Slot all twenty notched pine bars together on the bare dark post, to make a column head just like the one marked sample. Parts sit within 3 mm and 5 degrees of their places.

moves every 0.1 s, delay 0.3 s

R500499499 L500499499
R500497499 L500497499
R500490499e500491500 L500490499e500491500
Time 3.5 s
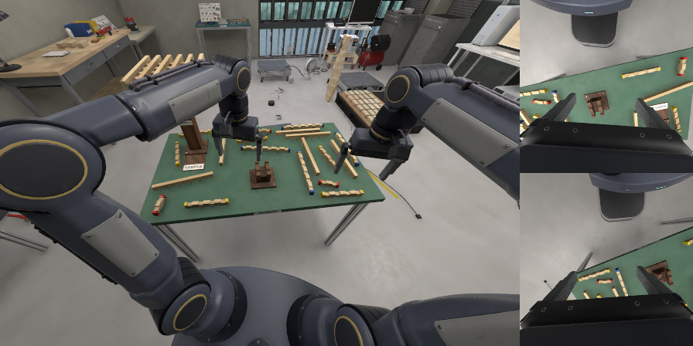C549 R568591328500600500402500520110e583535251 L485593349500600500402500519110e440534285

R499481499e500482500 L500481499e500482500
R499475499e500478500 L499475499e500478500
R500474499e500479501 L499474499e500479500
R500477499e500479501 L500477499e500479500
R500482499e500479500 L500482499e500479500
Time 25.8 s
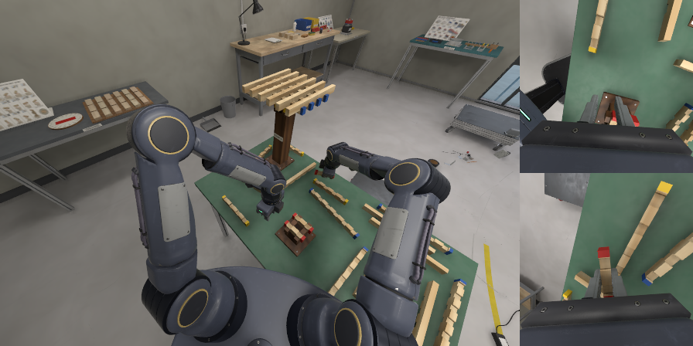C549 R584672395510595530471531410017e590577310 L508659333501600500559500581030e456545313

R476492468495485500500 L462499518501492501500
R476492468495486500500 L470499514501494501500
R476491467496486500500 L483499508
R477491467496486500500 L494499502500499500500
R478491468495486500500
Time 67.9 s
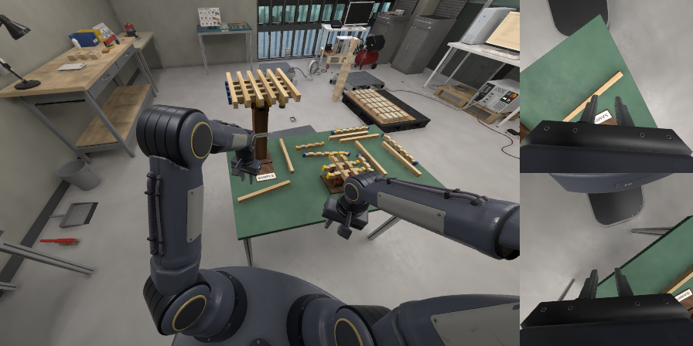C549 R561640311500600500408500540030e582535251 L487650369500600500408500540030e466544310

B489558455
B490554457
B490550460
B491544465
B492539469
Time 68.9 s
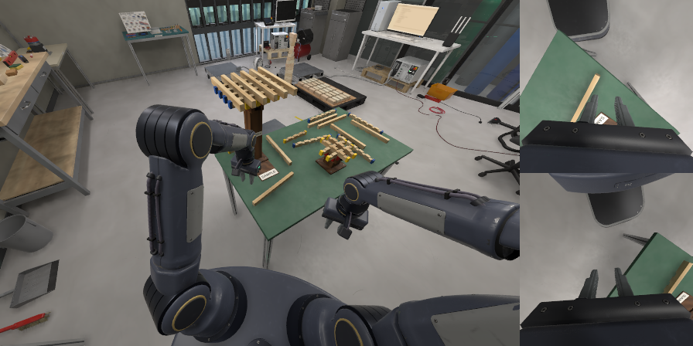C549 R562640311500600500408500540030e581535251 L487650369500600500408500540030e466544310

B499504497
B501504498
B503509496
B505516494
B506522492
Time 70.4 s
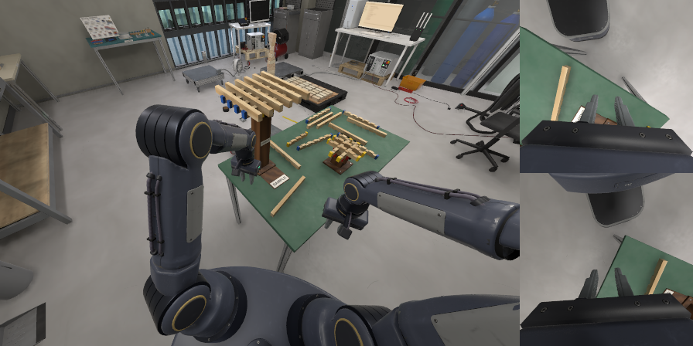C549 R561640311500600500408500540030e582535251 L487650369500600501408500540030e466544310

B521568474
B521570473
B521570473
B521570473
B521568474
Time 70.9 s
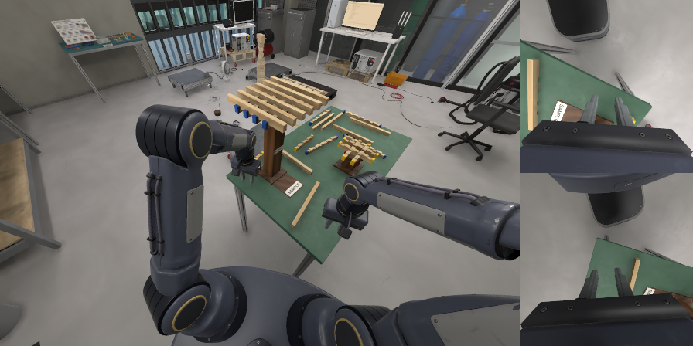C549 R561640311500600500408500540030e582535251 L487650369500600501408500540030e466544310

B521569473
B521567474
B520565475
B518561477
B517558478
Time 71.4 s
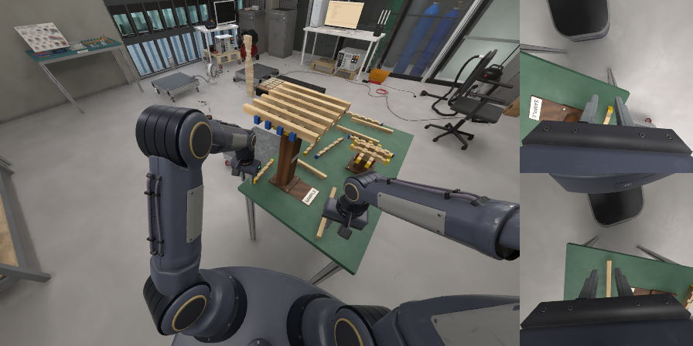C549 R561640311500600500408500540030e582535251 L487650369500600500408500540030e466544310

B516552480
B515549481
B513544483
B511539485
B509533487
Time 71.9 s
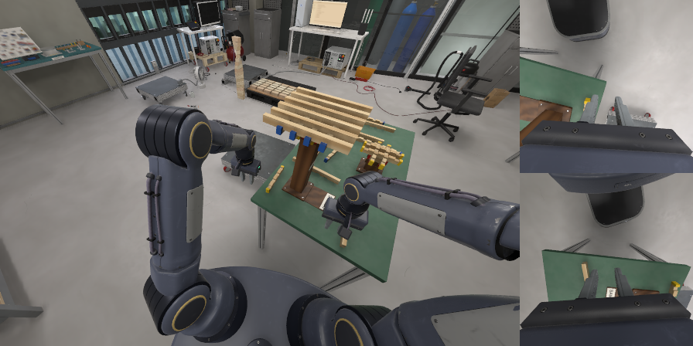C549 R562640311500600500408500540030e582535251 L487650369500600501408500540030e466544310

B507527490
B506520492
B504514495
B502507498
hold
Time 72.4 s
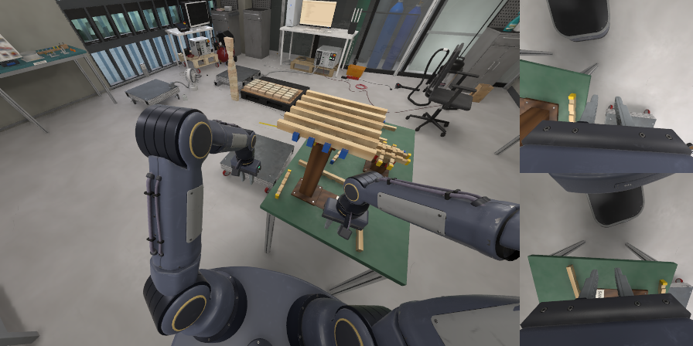C549 R562640310500600500408500540030e583534251 L487650369501600500408500540030e466544309

hold
hold
hold
hold
L506505509502499499500
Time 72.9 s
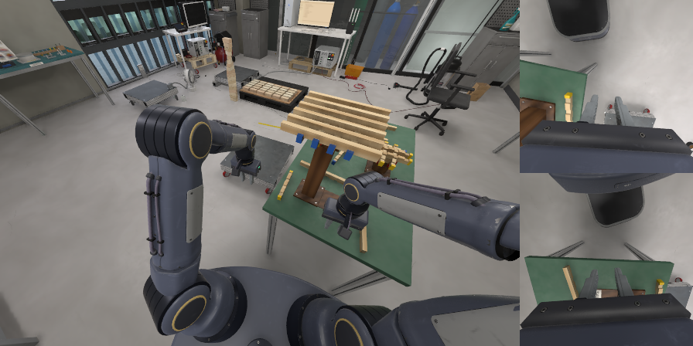C549 R561640310500600500408500540030e582535251 L487650369500600501408500540030e466544310

L513511520504499498500
L518519530504499498500
L521525535504500499500
L523530535502502499500
L523532533499502500500
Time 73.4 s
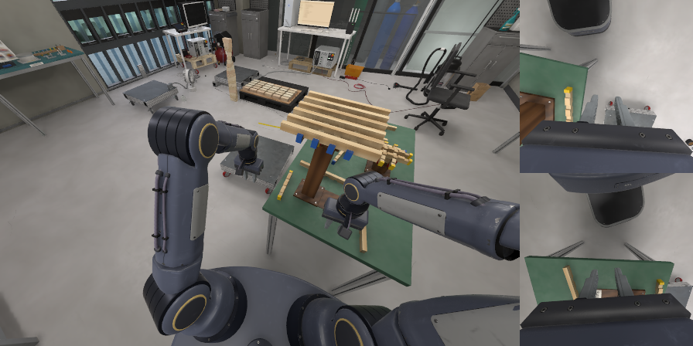C549 R561640311500600500408500540030e582535251 L491653375502600504408500539030e468546313

L525534529498502501500
L530533523498502501500
L539524514498502501500
L547515505
L552508499499500500500
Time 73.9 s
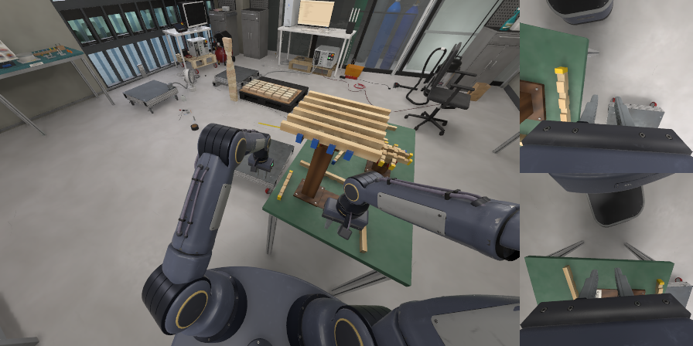C549 R561640310500600500408500540030e582534251 L504671392501600503409500542030e479565328

L551504495
L542506494500500500500
L533509494
L517512497
L506511498
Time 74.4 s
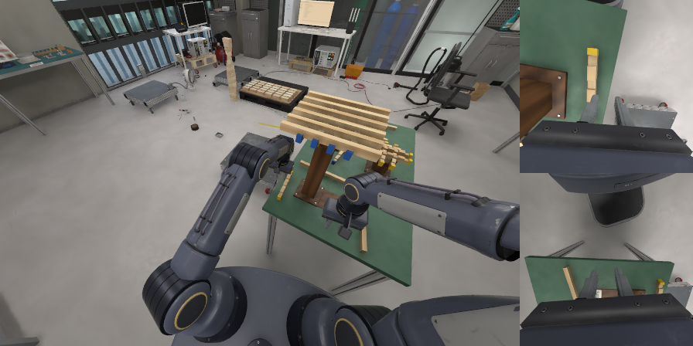C549 R561640310500600500408500540030e582534251 L529677394500600500410500543030e493583332

L499507499
hold
L499499499500500500500
L499499500
hold
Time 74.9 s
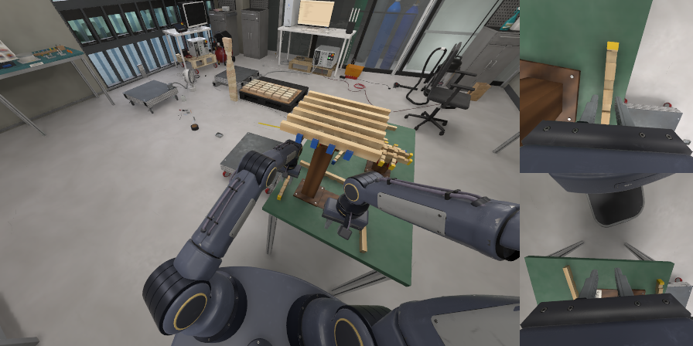C549 R561640310500600500408500540030e582534251 L536683393500600500410500543030e498590332

L498500499
L498506499
L498512499
L498514499
L499512500
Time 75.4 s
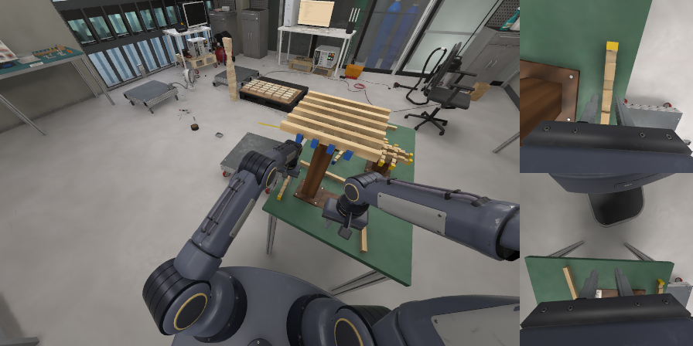C549 R561640310500600500408500540030e582534251 L535683393500600500410500543030e498591332

L499507499
hold
L499499499
L499499500500500500470
hold
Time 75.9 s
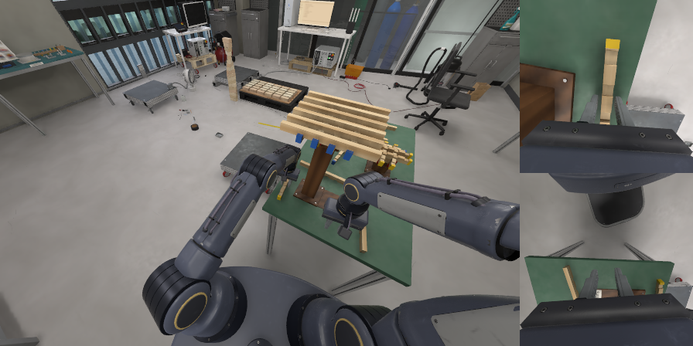C549 R561640310500600500408500540030e582534251 L535689393500600500410500543030e499595333

hold
hold
hold
hold
hold
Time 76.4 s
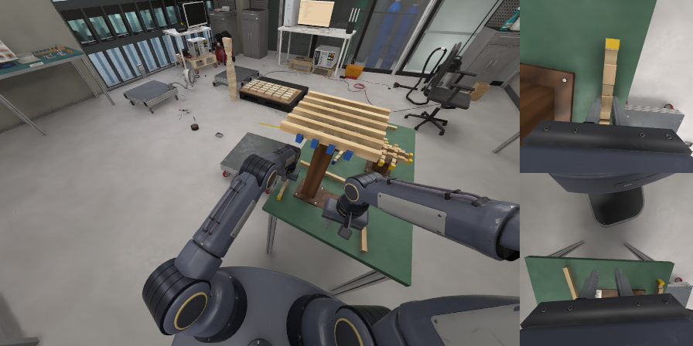C549 R561640310500600500408500540030e582534251 L535689393500600500410500543017e499595333

hold
L499487499
L497475498501500500500
L489470490503500499500
L478473480505500498500
L469479472507501496500
L465486467508501496500e481447477
L464489464507501497500e481455476
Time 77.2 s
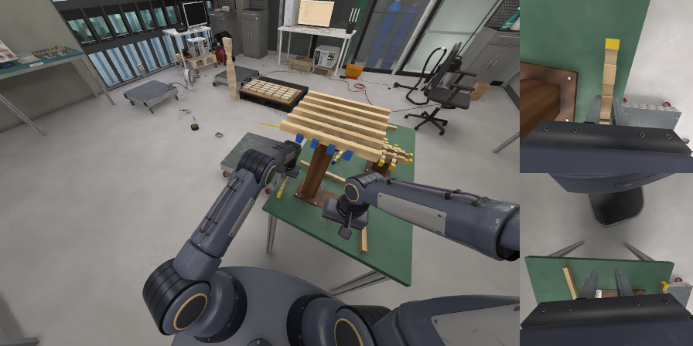C549 R561640310500600500408500540030e582534251 L532680390501600503410500543017e495579328

L466487464506501497500
L470481462504501498500
L475475462502502499500
L481470461499502501500
L486468460496502502500
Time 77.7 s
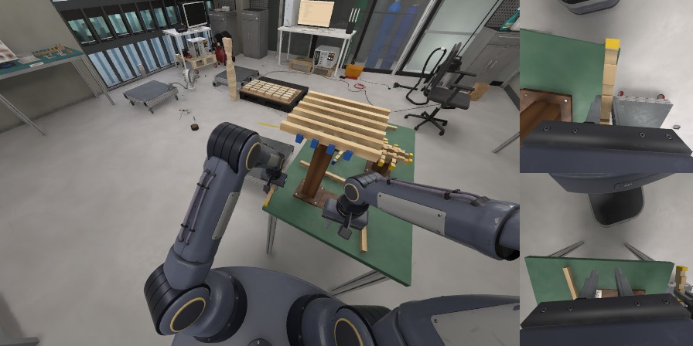C549 R561640310500600500408500540030e582535251 L514672373509598517410500544017e483554315

L491467458494501504500
L494467457492500505500
L498466458492499505500
L501465459492497504500
L502470465493497504500
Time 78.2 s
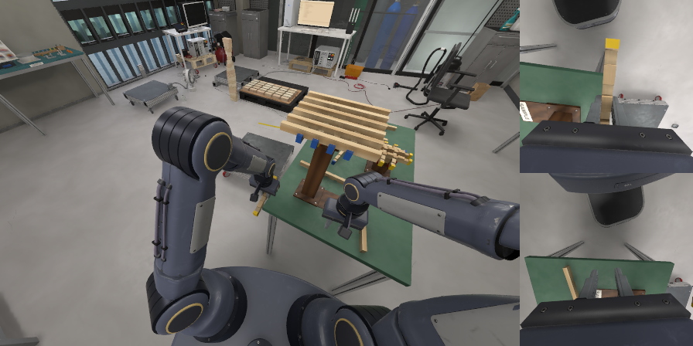C549 R561640311500600500408500540030e582535251 L507657354507599514412500547017e475541301

L502478474494497503500
L502487485
hold
hold
L499499499
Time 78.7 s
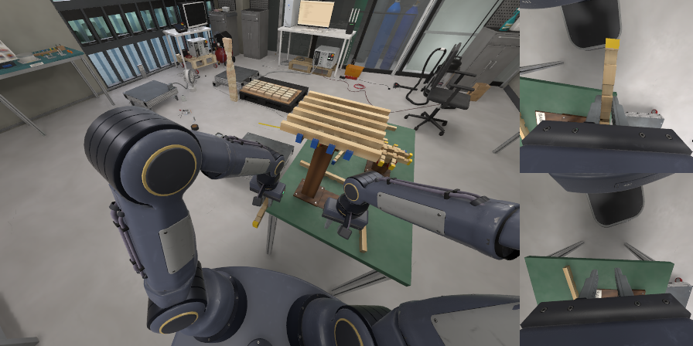C549 R561640311500600500408500540030e582535252 L507641335501600502410500543017e468534287

hold
B499497501
B497491503
B495484506
B494478509
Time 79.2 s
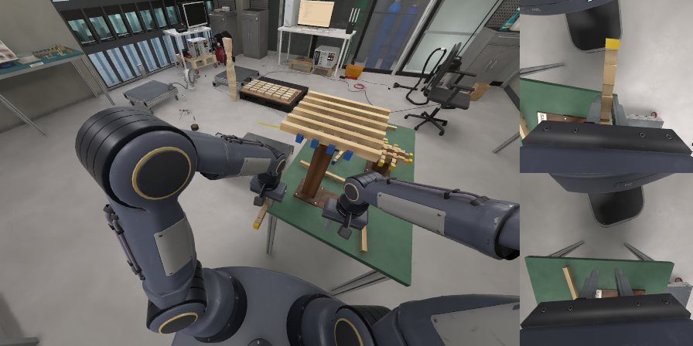C549 R561640311500600500408500540030e582535251 L507640334500600501410500543017e467533287

B492472511
B491466513
B489459516
B487454518
B486451518
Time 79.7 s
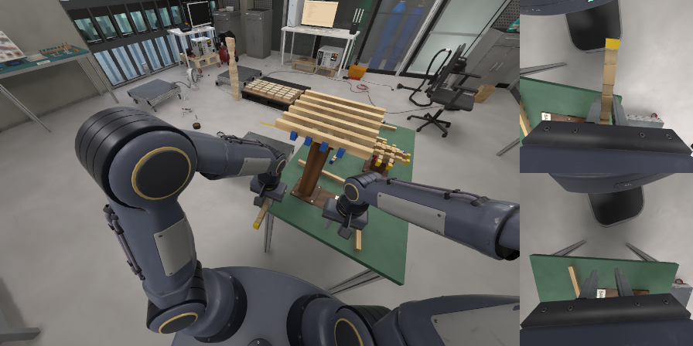C549 R562640311500600500408500540030e582535251 L507640334500600500410500543017e467533286

B485445521
B484442523
B483439524
B482435524
B482433525
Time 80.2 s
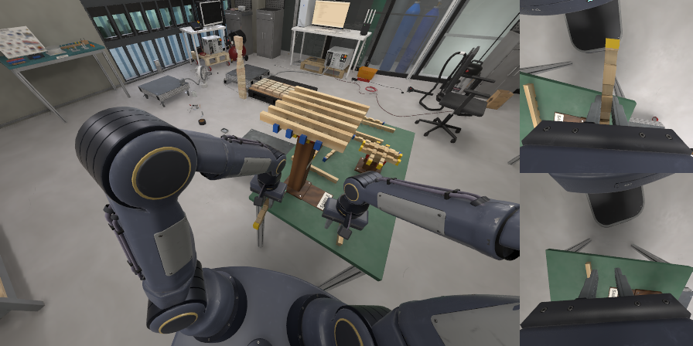C549 R562640311500600500408500540030e585535250 L507640334500600501410500543017e470533285

B481431527
B481429528
B481430527
B481429527
B481429527
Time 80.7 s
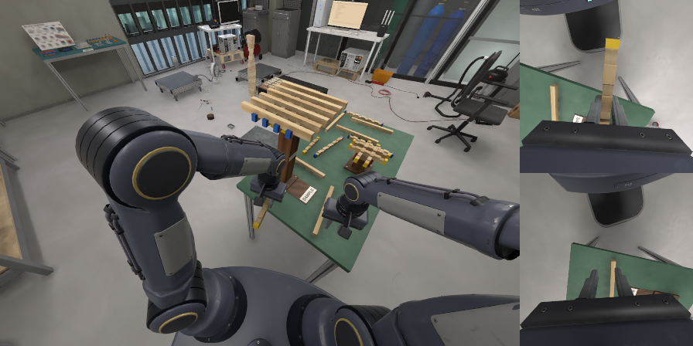C549 R561640311500600500408500540030e585535251 L507640334500600500410500543017e470533285

B481430527
B482434525
B482436524
B483439524
B484441523
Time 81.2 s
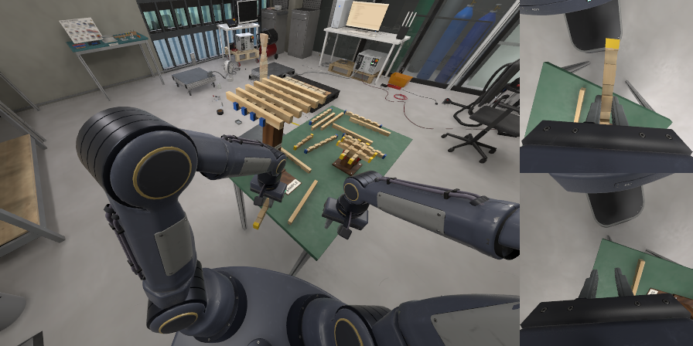C549 R561640311500600500408500540030e582535252 L507640334500600501410500543017e467533287

B485446521
B486449519
B488456516
B489460515
B491468513
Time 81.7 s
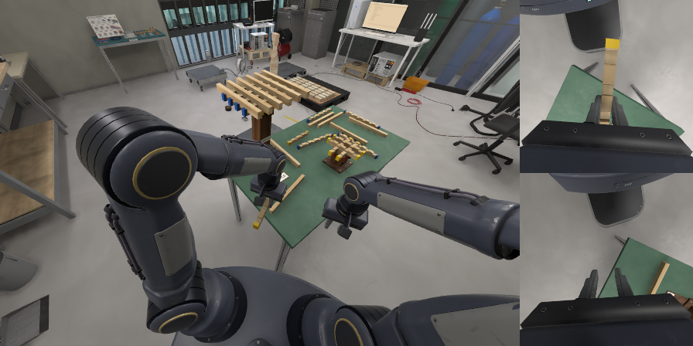C549 R561640311500600500408500540030e582535251 L507640334500600501410500543017e467533287

B492473511
B494479508
B495485506
B497491503
B499496502
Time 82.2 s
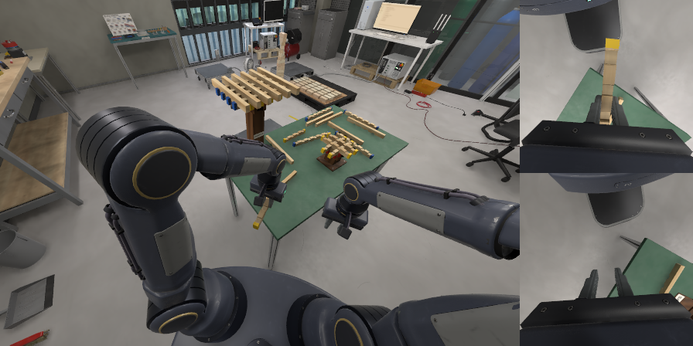C549 R561640311500600500408500540030e582535252 L507640334500600501410500543017e467533287

B502497503
B503493506
B504487509
B505482512
B507477515
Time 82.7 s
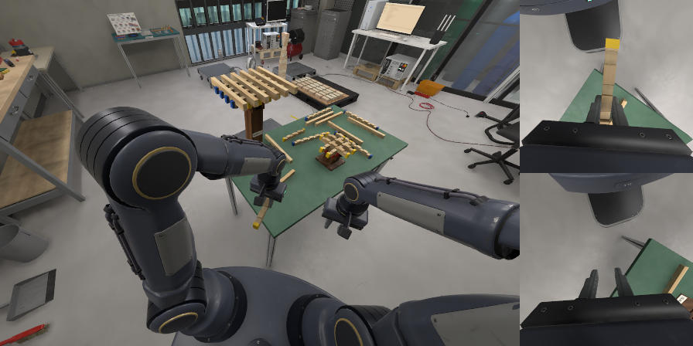C549 R561640311500600500408500540030e582535252 L507640334500600501410500543017e467533287

B509473519
B510469522
B511466524
B512462527
B514457531
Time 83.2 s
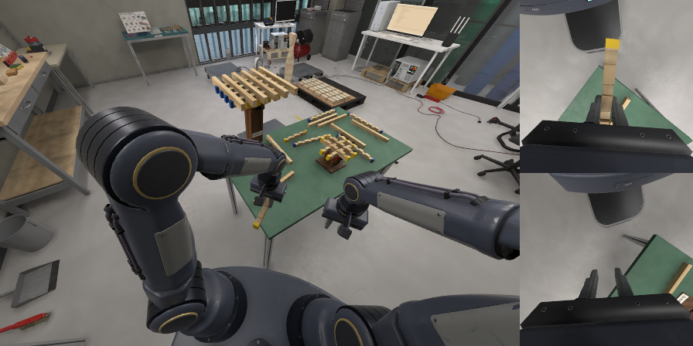C549 R562640311500600500408500540030e582535252 L507640334500600501410500543017e467533287

B515454533
B516451535
B517447537
B519444540
B520440542
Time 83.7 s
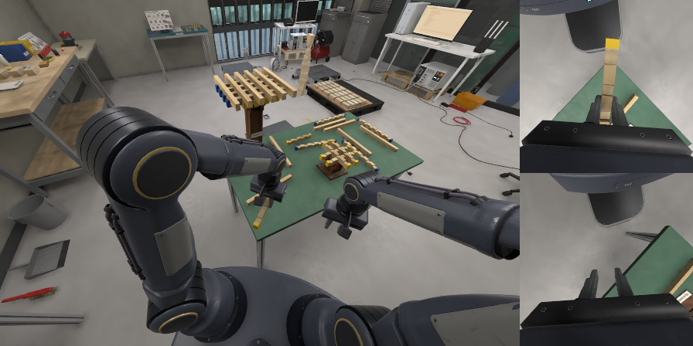C549 R562640311500600500408500540030e582535252 L507640334500600501410500543017e467533287

B520440543
B522436546
B522435546
B523433547
B524431549
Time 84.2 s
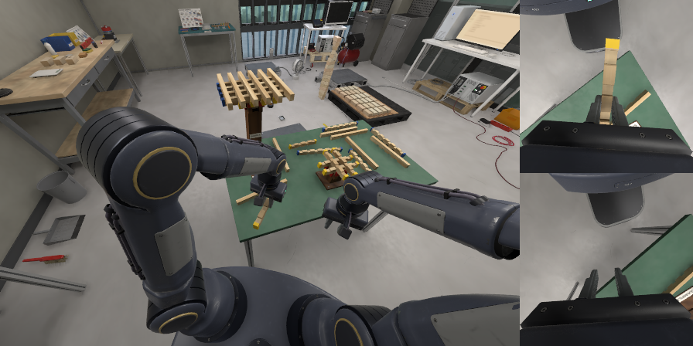C549 R562640311500600500408500540030e582535252 L507640334500600501410500543017e467533287

B524431549
B524429551
B525427552
B525429551
B525427552
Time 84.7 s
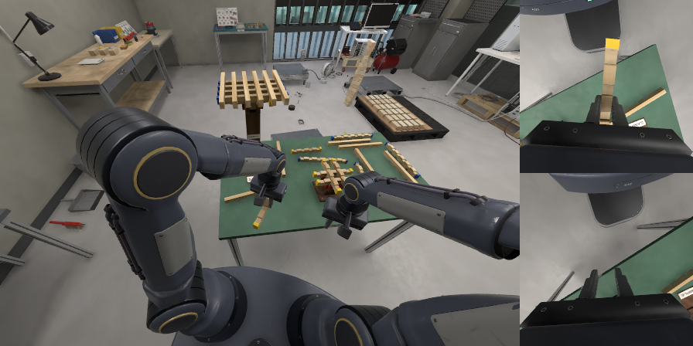C549 R562640311500600500408500540030e587535254 L507640334500600501410500543017e471533286

B524429550
B525429551
B525430550
B523432549
B522434547
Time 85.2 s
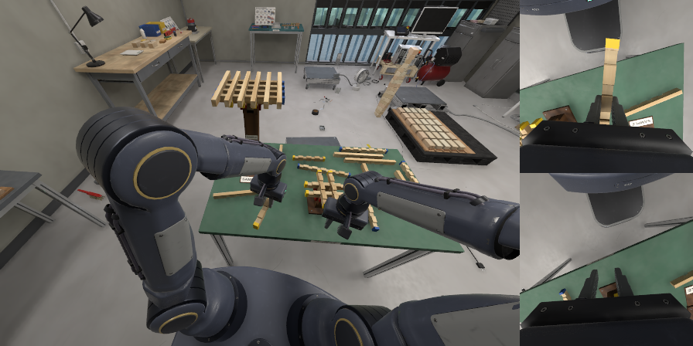C549 R561640311500600500408500540030e582535252 L507640334500600501410500543017e467533287

B522435546
B521437545
B521437545
B521440542
B519444539
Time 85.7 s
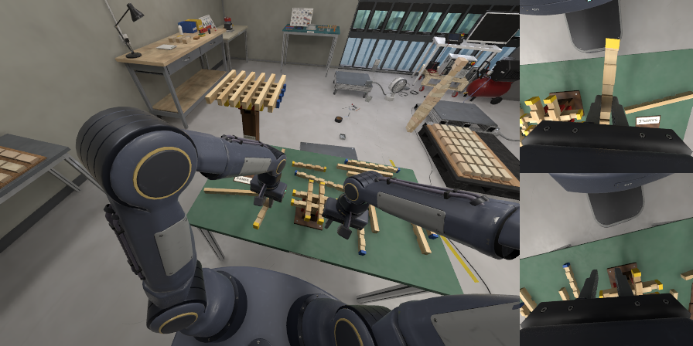C549 R561640311500600500408500540030e585535253 L507640334500600501410500543017e470533287

B518446539
B516450536
B515454533
B514457531
B513461528
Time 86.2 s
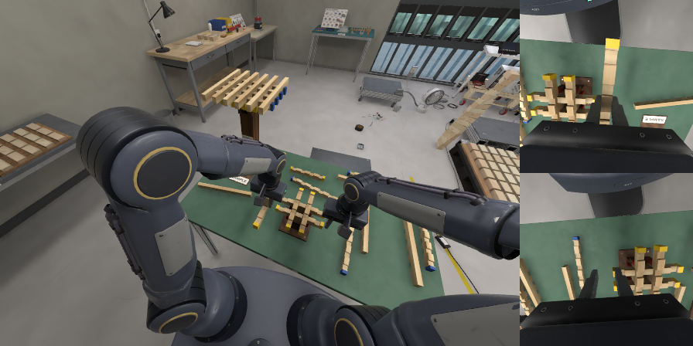C549 R561640311500600500408500540030e582535251 L507640334500600500410500543017e467533287

B511465525
B510468522
B508473518
B507478515
B506483512
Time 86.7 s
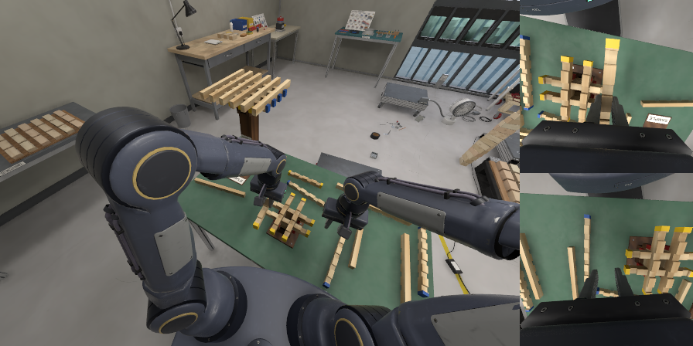C549 R561640311500600500408500540030e583535252 L507640334500600500410500543017e468533286

B504487510
B502492506
hold
hold
hold
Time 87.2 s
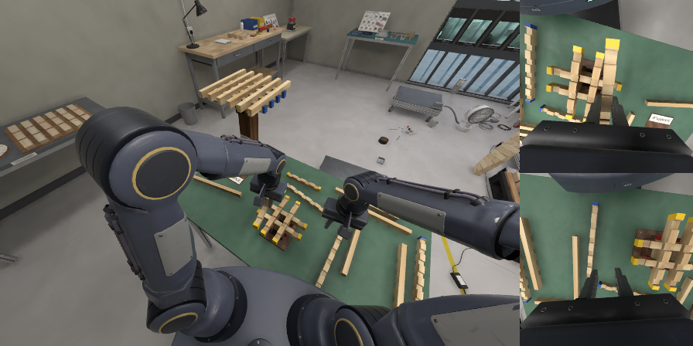C549 R561640311500600500408500540030e582534251 L507640334500600500410500543017e466533286

hold
hold
R510503503500496500500 L510502493500502500500
R522506507500491500500 L522504487500504500500
R534510511500486500500 L535506481500505500500
